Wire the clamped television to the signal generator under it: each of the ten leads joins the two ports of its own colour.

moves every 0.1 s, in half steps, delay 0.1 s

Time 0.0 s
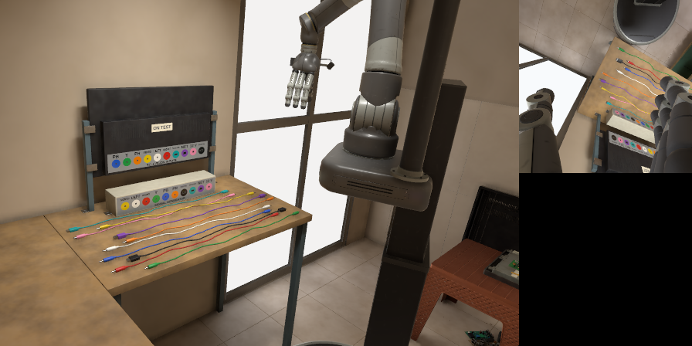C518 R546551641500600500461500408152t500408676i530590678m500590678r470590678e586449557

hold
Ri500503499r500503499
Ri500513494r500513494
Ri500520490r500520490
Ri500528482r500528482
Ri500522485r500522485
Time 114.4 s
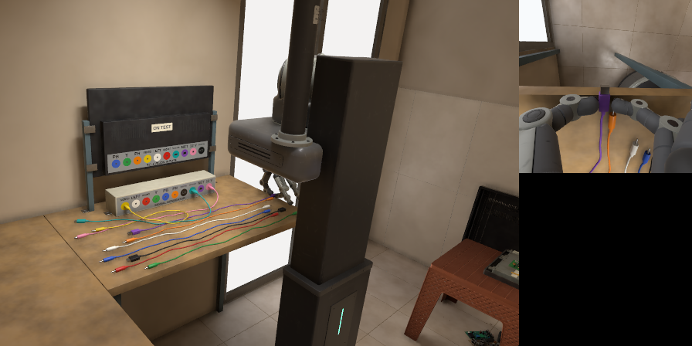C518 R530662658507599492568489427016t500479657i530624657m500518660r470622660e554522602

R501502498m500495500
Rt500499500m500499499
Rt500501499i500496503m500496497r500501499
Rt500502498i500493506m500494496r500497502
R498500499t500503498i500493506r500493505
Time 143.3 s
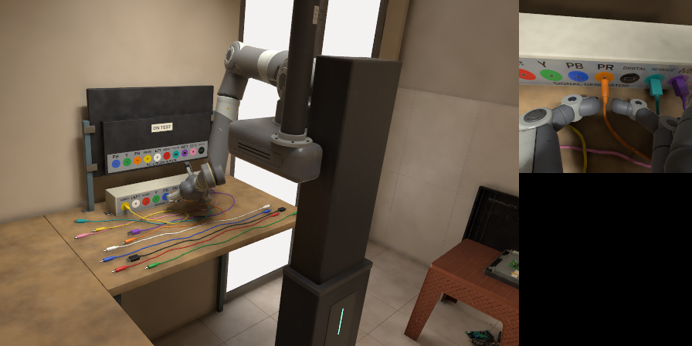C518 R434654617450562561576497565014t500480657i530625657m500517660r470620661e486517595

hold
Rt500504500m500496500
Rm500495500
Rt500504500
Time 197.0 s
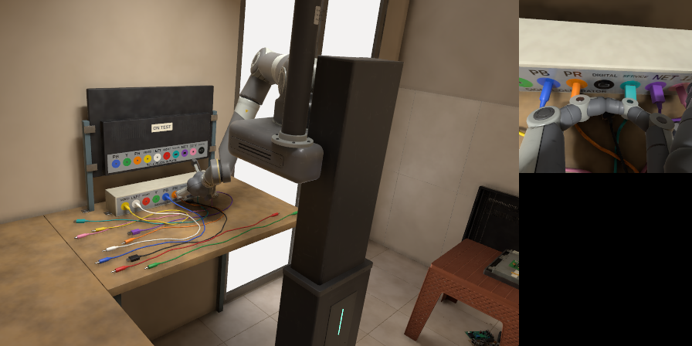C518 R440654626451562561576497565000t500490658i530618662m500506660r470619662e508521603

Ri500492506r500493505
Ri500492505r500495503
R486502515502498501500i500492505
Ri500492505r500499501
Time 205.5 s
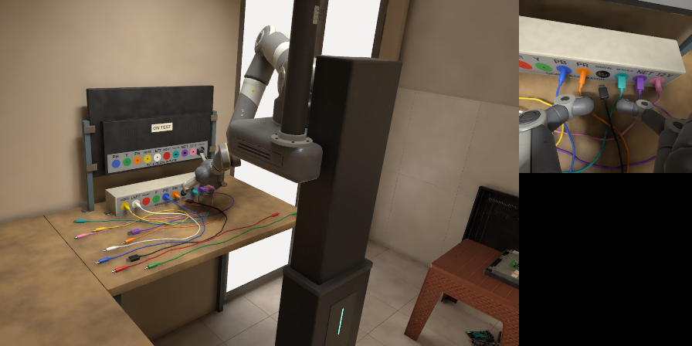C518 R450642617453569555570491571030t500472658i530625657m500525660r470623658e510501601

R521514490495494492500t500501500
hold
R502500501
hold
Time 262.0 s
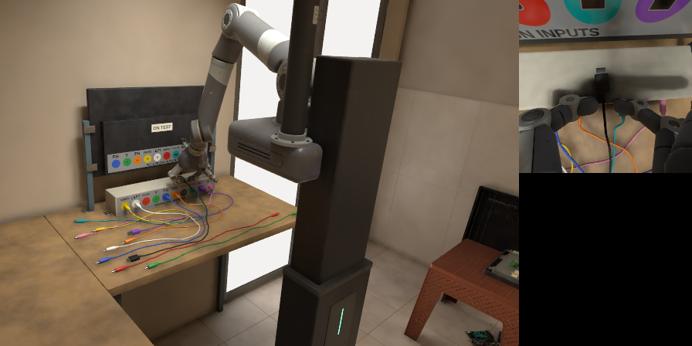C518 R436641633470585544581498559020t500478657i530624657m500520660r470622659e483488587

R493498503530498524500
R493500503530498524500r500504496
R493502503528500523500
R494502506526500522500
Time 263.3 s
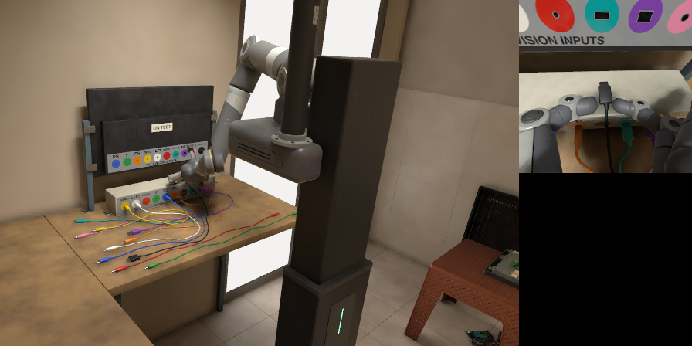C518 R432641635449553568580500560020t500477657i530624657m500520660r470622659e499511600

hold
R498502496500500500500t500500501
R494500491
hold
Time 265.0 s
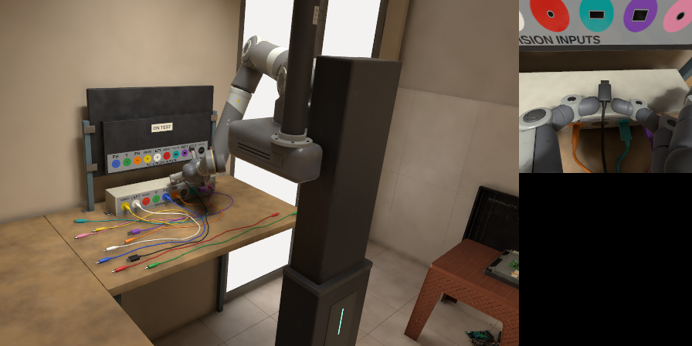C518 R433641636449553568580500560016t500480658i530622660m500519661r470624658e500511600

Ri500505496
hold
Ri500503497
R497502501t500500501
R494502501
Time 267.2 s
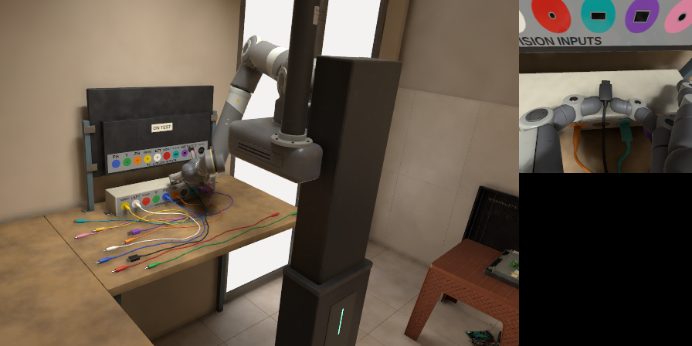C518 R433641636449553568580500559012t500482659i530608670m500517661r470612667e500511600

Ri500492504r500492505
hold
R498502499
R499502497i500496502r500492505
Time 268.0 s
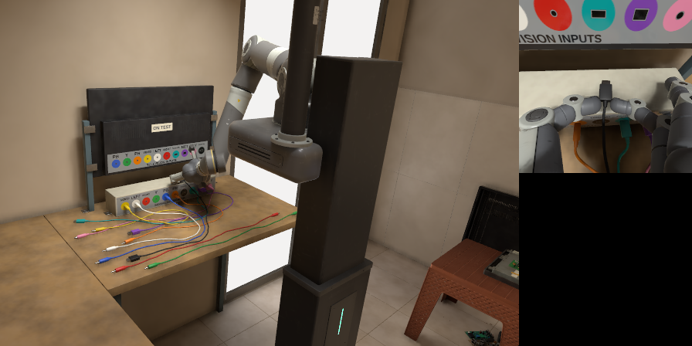C518 R434641634449553568580500560012t500482659i530595676m500517661r470604672e500511600

R502502497
hold
Rr500498501
hold
Ri500509496r500507496
Ri500520488r500519487
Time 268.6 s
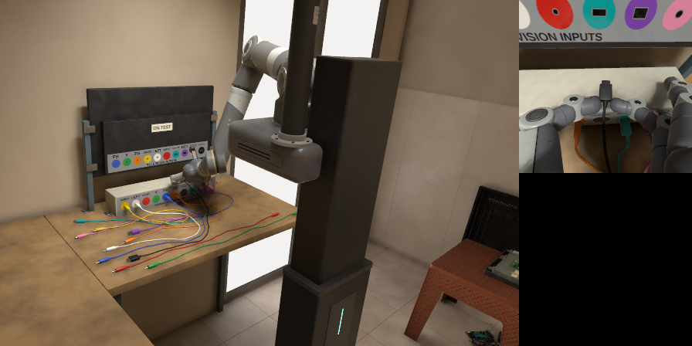C518 R434641634449553568580500560012t500482659i530595676m500517661r470601674e500511600

Ri500520488r500520486
Ri500519486r500519485
Ri500516487
Rr500505495
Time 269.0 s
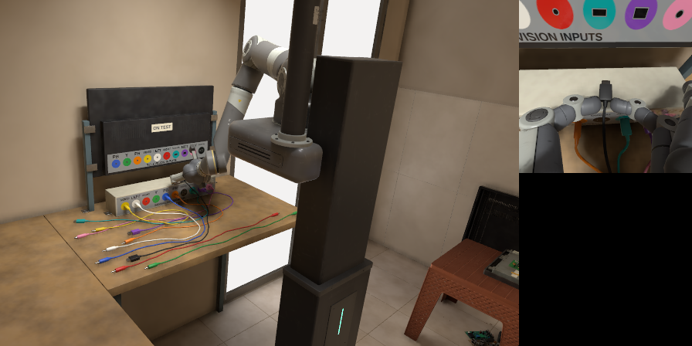C518 R434641634449553568580500560012t500482659i530617663m500517661r470622659e501511600

Rr500501499
hold
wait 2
R500498500
R501494498
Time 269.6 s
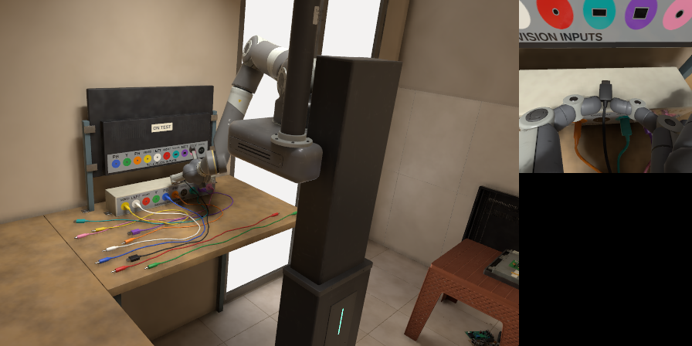C518 R434641634449553567580500560012t500482659i530626655m500517661r470625657e501511600

R502488497
R504484493500498500500
R503488495e495486497
Re492494497
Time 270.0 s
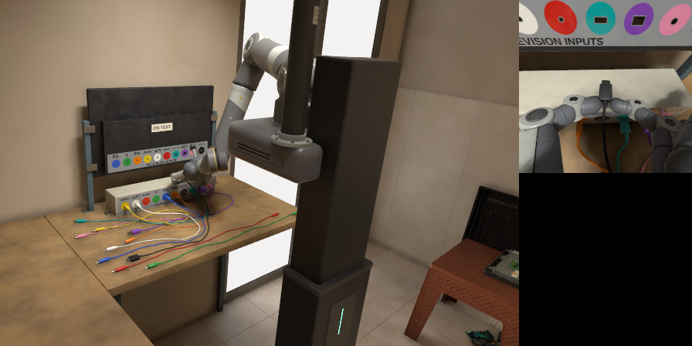C518 R435638633448553567579500561012t500482659i530626655m500517661r470625657e501509600

hold
hold
R513498487
R526496471500496500500
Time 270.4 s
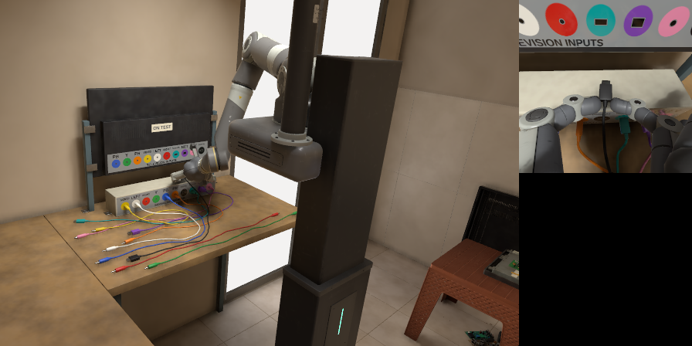C518 R435638632448553567579500561012t500482659i530626655m500517661r470625657e500508600

R535500461502494501500
R540506454502494501500
R536522456500494500500
R527536465500496500500
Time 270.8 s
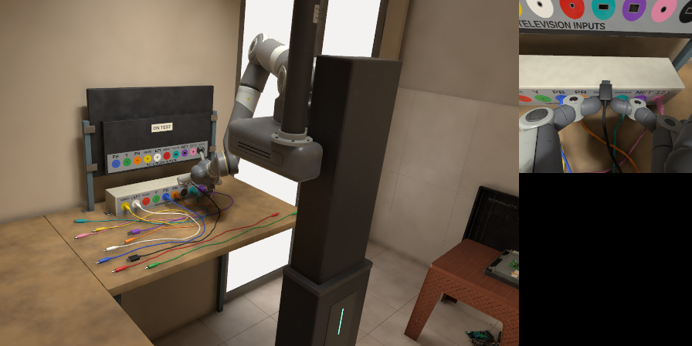C518 R443639623446553565577500564012t500482659i530626655m500517661r470625657e505509601

R516550479500496500500
R503556495500496500500
R495548504
R492534509500498500500e483524496
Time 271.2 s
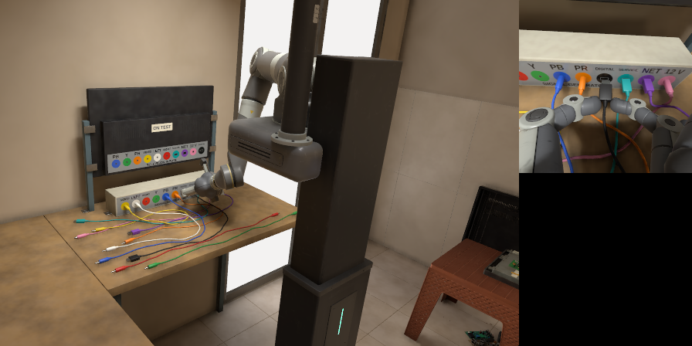C518 R445650620444553564575500566012t500482659i530626655m500517661r470625657e507520602

R493516507e488512497
Re494502498
hold
hold
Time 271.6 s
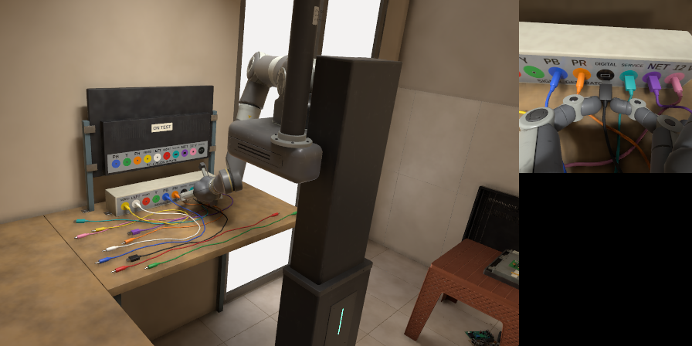C518 R444653621443553563574500567012t500482659i530626655m500517661r470625657e505523602

R495500504
R489500510
R488500511
R492500509497500501500
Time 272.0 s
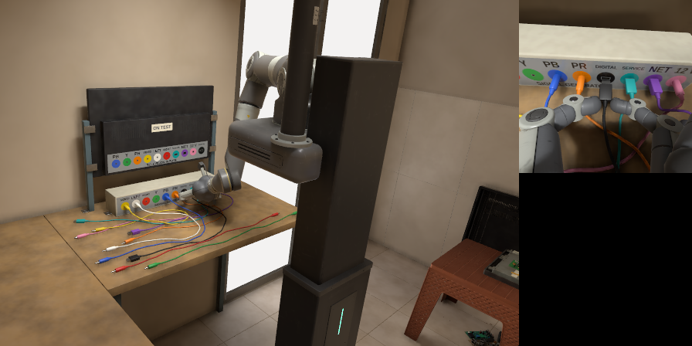C518 R443653622443553563574500567012t500482659i530626655m500517661r470625657e504523602

R494500506
R496498507
R496500507
R494498506
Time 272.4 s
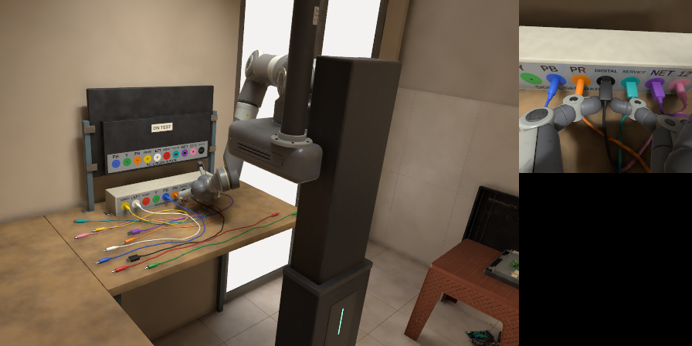C518 R442653624443554562574501567012t500482659i530626655m500517661r470625657e503522602

hold
hold
R499500502503500499500
R503500499
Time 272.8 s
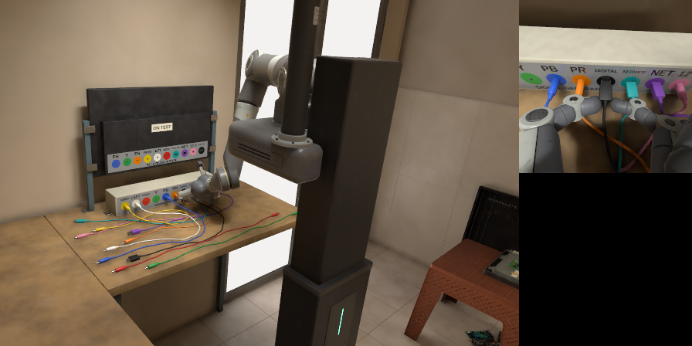C518 R442653624443553562574501567012t500482659i530626655m500517661r470625657e503522601

R501502498
R501502498
R500502500
R498502503
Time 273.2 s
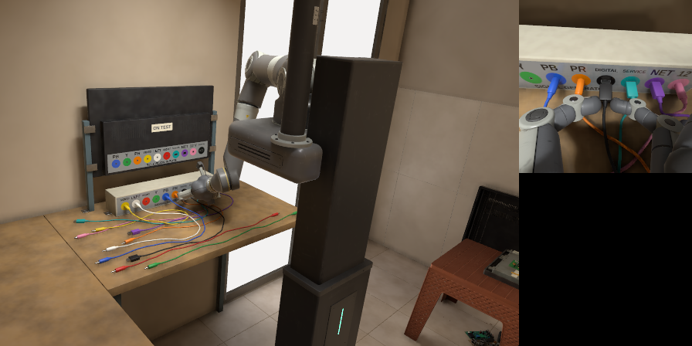C518 R442653623443553563574500567012t500482659i530626655m500517661r470625657e503523602

R495500504
R494500506
hold
hold
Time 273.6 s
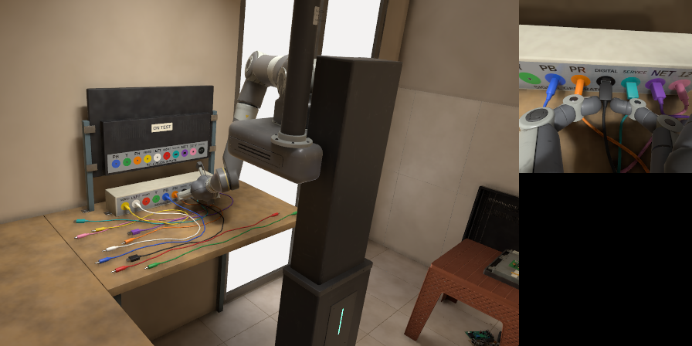C518 R441654624443553563574500567012t500482659i530626655m500517661r470625657e503523601

R493498507
R491498511
R488498514
R486498517502500501500
R484498518
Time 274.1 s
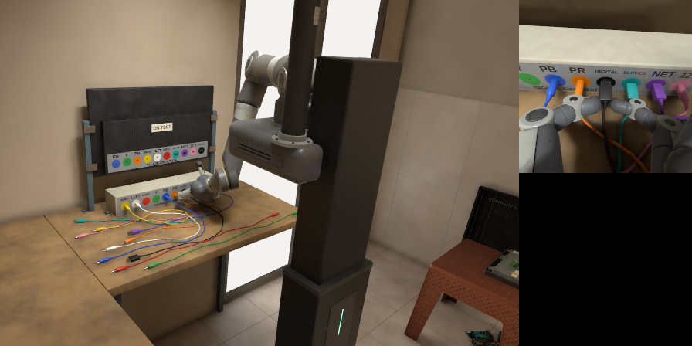C518 R441654624443553563574500567012t500482659i530626655m500517661r470625657e503523601

R484498518
R484498518
R488498514502500501500
hold
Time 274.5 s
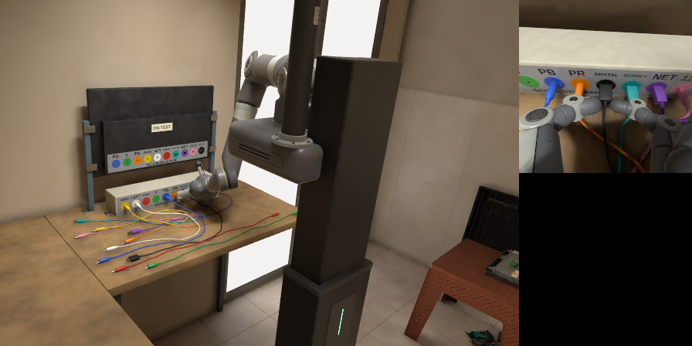C518 R440654625443553563574500567012t500482659i530626655m500517661r470625657e503523601

R488500514
R490500512t500503497i500499502m500483490
R494500506t500494499m500505499
R500500500t500493499m500506499
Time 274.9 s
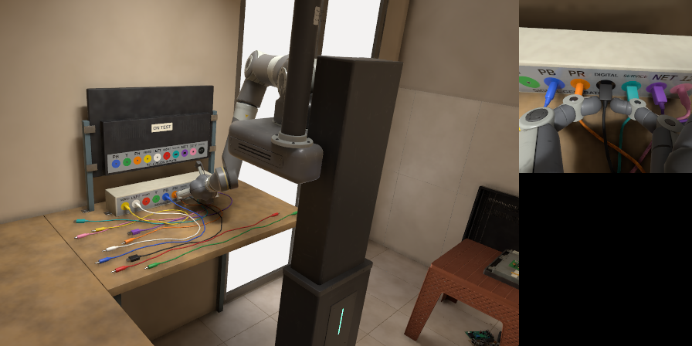C518 R440654625443553563574501567012t500481659i530626655m500517661r470625657e503523601

R501500496t500494499m500508499
R501498496t500494500m500507500
R502490494m500501500
R507480493m500498501
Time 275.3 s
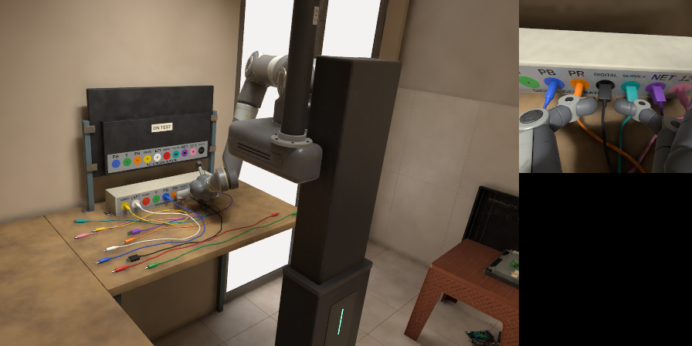C518 R440653625443552563574500567023t500476657i530625657m500523659r470625657e503523602

R510470488t500501501
R514464483500502500500t500503501
R518462480499510497500e503468499
R524460482501522496500
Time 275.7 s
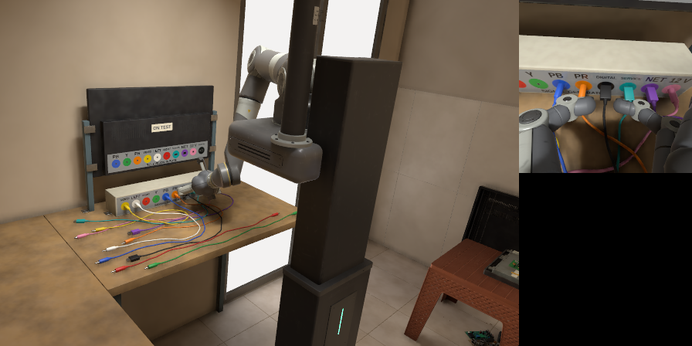C518 R443647622443553563575500567023t500475658i530625657m500521660r470625657e506518602

R527466484499530494500
R532472487498532496500
R536478488498534496500
R542482487498534496500
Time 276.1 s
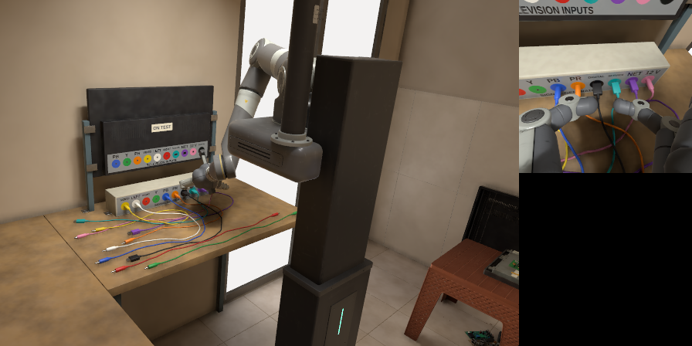C518 R450639619461556574588498548021t500477658i530625657m500521660r470625657e508513602

R545486486498534496500
R548490488498536496500
R551496488498536496500
R554498487498534496500
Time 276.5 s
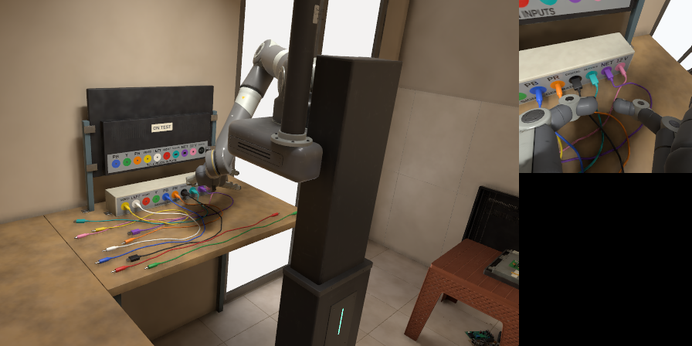C518 R460636616481558579596496526021t500477658i530625657m500521660r470625657e511514603

R556500487496534495500
R558504485496536495500
R559508483495536497500
R560508484495534497500
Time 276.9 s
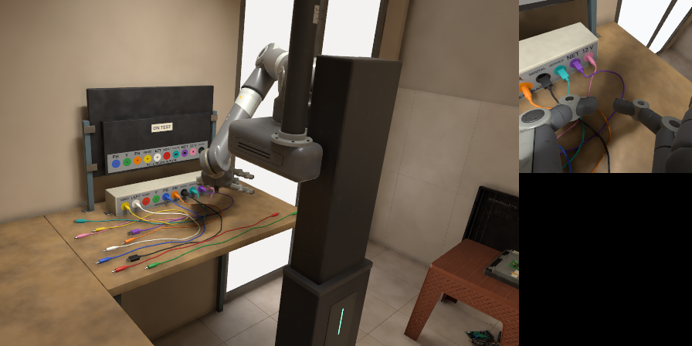C518 R473636613504561579600494500021t500477658i530625657m500521660r470625657e513517603

R563510484495534497500
R563512481497534498500e511514502
R561514480495536497500
R561516480495536497500
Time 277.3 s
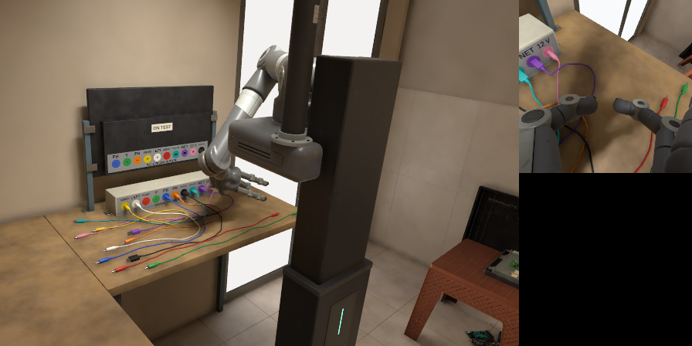C518 R487638609524564573596492475021t500477658i530625657m500521660r470625657e515519604

R557516482494534498500
R557516482494534498500e523508505
R556516484494534498500e528512504
R551518483493534500500e528506504
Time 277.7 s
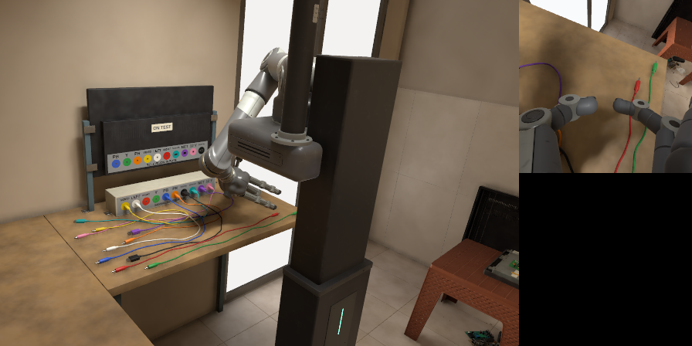C518 R501642604544566561586489451021t500477658i530625657m500521660r470625657e518520604

R546518487493534500500e534506503
R542520491493532500500e537510502
R537522498494528501500e535512501
R532522502496522502500
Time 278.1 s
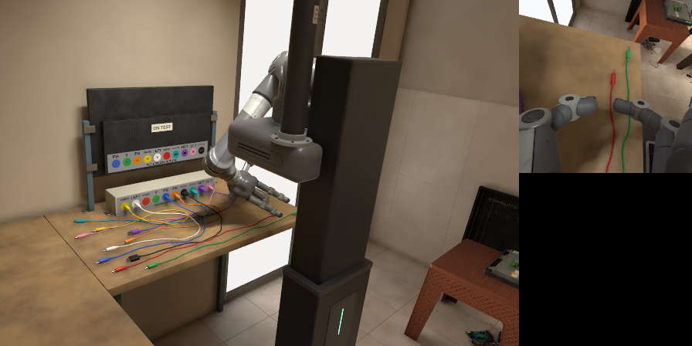C518 R512646601557569545571486431021t500477658i530625657m500521660r470625657e525523605

R519512503
R507504500498502499500
hold
R497500501500500500500
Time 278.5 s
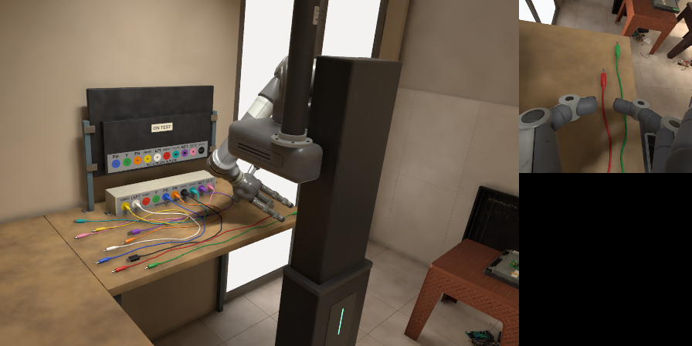C518 R517649601561570537564485424021t500477658i530625657m500521660r470625657e529524605

hold
hold
R523514513500502500500
R541530525500504500500e542518498
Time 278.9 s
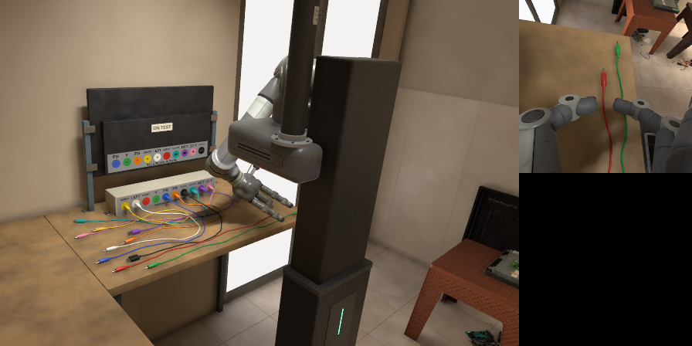C518 R517650601561570537564485424021t500477658i530625657m500521660r470625657e530525605

R543536526500504500500e543526497
R535534523e531524496
R525528516500502500500e521518497
R516522508e514518497
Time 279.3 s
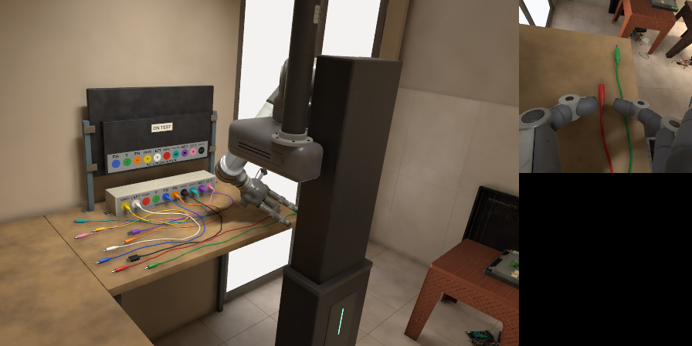C518 R525657606562570536562485423021t500477658i530625657m500521660r470625657e537529604

R508512505
hold
R500500500
hold
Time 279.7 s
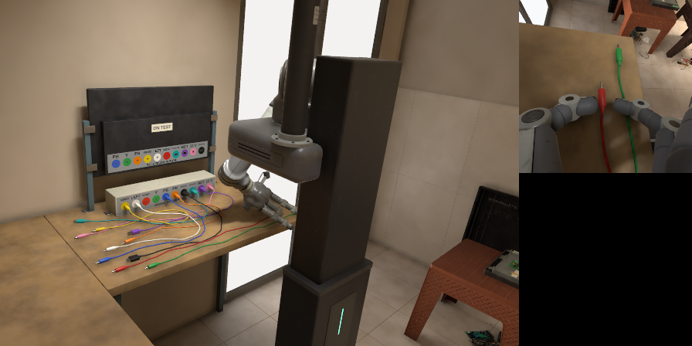C518 R527660608562570535561485422021t500477658i530625657m500521660r470625657e539531604

Rt500503500m500496500
R500508500502496501500t500504500m500495500
R498514499502494501500m500495500
Rt500504500m500495500
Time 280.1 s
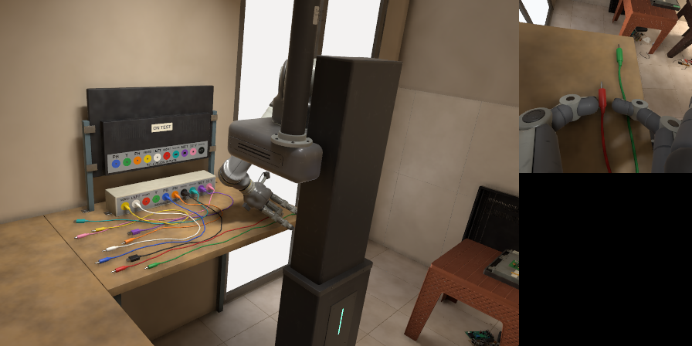C518 R527660608562570536562485423016t500479658i530625657m500518660r470625657e539532604

Rm500495500
Rt500503501m500495500
Rt500503501m500495500
Rt500504501m500495500
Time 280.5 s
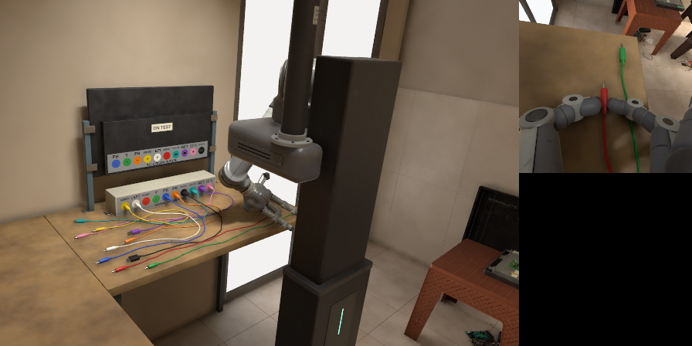C518 R527661608561570538563486424007t500482658i530625657m500513660r470625657e538532604

Rt500501500m500499499
Rt500507496i500497502m500487492r500497503
R503508495t500514490i500494505m500476482r500493506
Rt500521486i500493506m500467474r500493506
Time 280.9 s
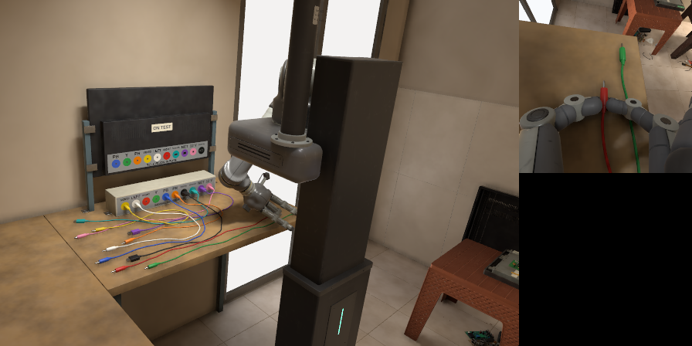C518 R527661608561570538563486424005t500483658i530624658m500511660r470625657e538532604

Ri500492506r500492506
Rt500521486i500492506m500466473r500492506
Ri500492506r500492506
Ri500508494r500508494
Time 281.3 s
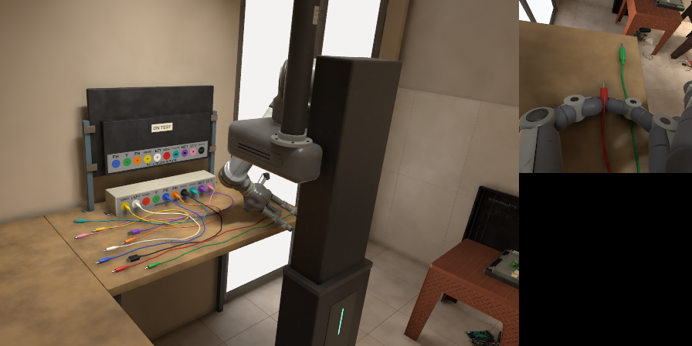C518 R527661608561570538563486424004t500483658i530614665m500511661r470614665e538532604

Ri500513489r500513489
hold
hold
Rr500505495
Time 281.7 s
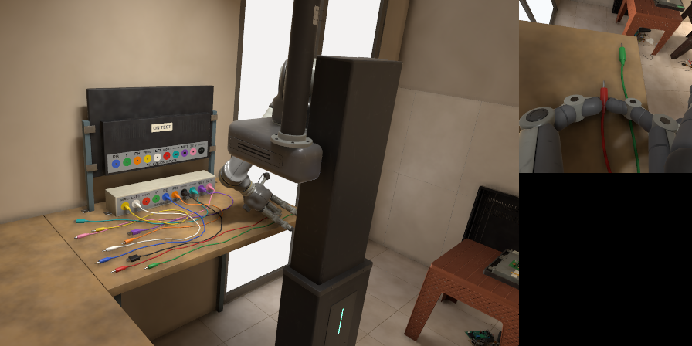C518 R527661608561570538563486424004t500483658i530623658m500511661r470622659e538532604

Rr500506494
hold
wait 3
R493490493500498500500
R481474492500494500500e489484502
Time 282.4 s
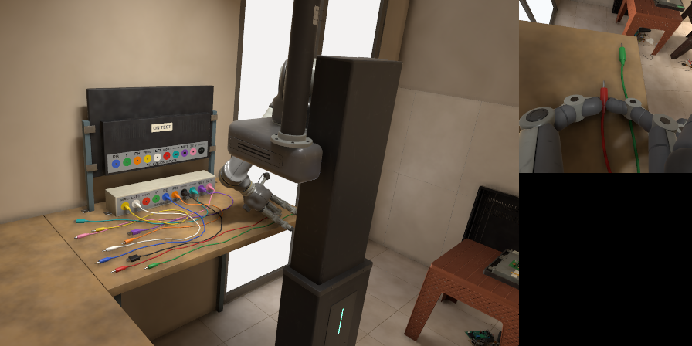C518 R527661608561570538563486424004t500483658i530626655m500510661r470623659e538532604

R466466494502482501500e482480502
R452468490502470501500e472482503
R440468489502466501500e460482503
R432470487502464501500e456484502
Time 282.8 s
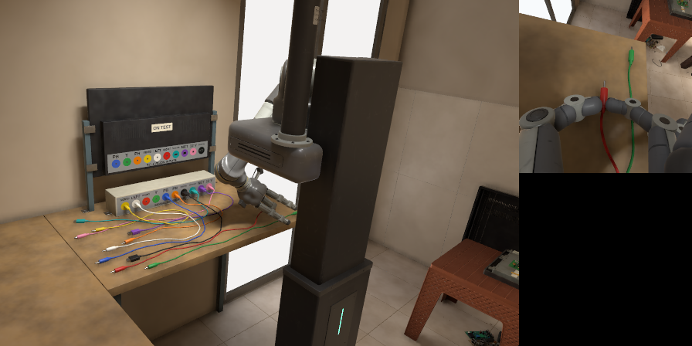C518 R518654606553570548575488435004t500483658i530626655m500510661r470623659e535528605

R423472486503464502500e452492500
R417476484503466502500e454492501
R413476484501466503500e453492498
R410478484501464503500e450492496
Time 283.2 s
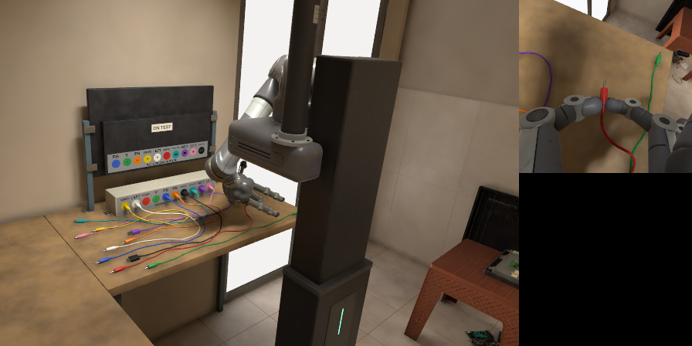C518 R500647603536570561590490458004t500483658i530626655m500510661r470623659e524525605

R408480483502464504500e451498494
R407484482502466504500e456500495
R407486482501466503500e457500493
R404490483501464503500e461500494
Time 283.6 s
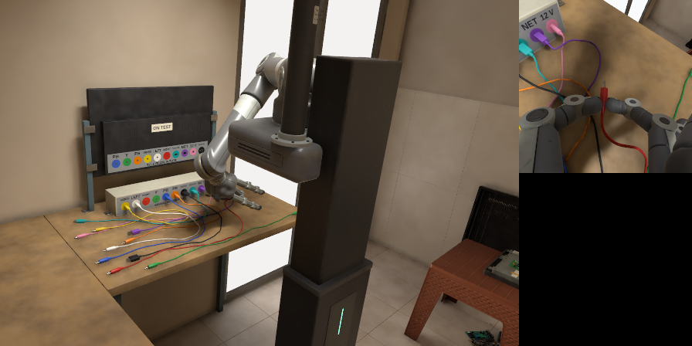C518 R479643599517570569598492484004t500483658i530626655m500510661r470623659e514524604

R402494482499464504500e465506491
R405496481499464504500e465502491
R405500481499464504500e468506491
R404504483499464504500e471508490
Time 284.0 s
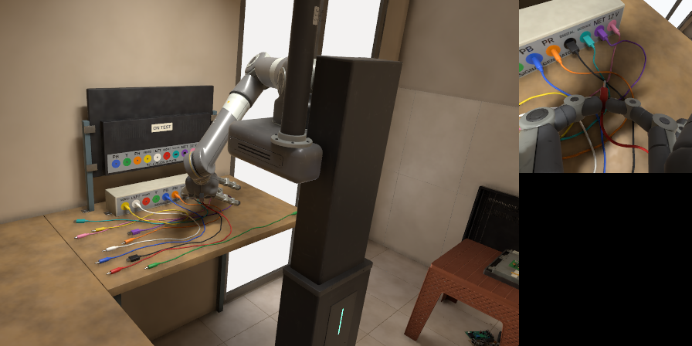C518 R456642595496570571599494511004t500483658i530626655m500510661r470623659e504525602

R407510482499466504500e469502492
R410514484498464503500e471502490
R413518486498464503500e478502493
R417520491497464505500
